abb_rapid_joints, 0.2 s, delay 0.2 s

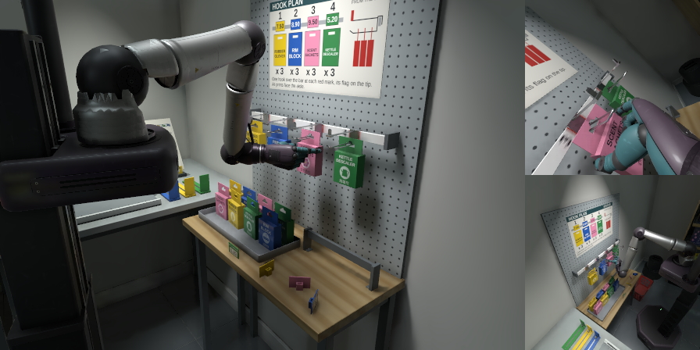R joints -30 78 23 87 55 -99 63, 591 268 348, 98 21 -3, 22 -98 0, 55, tips 15 -1 124, 15 94 126, 7 44 63, -10 41 57, -22 41 52. Torso joints 912. Base. Camera 84 -668 606, 34 89 -31, 93 -35 0
MoveAbsJ [-29.9,77.8,23.2,87.0,54.7,-98.9,63.1], vmax, fine, tool0;
g_MoveTo 55.3;
Set_thumb [14.6,-1.3,124.5];
Set_index [14.7,93.6,125.8];
Set_middle [6.6,44.3,63.4];
Set_ring [-9.7,41.3,57.0];
Set_little [-21.5,40.7,51.6];
Set_torso [912.4];
Set_base [0.0,0.0,0.0];

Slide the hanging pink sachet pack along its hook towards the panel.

MoveAbsJ [-29.6,78.7,22.6,83.1,53.8,-96.5,60.9], vmax, fine, tool0;
g_MoveTo 40.3;
Set_thumb [15.6,9.7,125.5];
Set_index [15.1,84.5,126.8];
Set_middle [6.6,45.1,62.7];
Set_ring [-10.6,42.1,56.4];
Set_little [-21.4,41.4,51.4];
Set_base [-0.1,0.1,0.0];
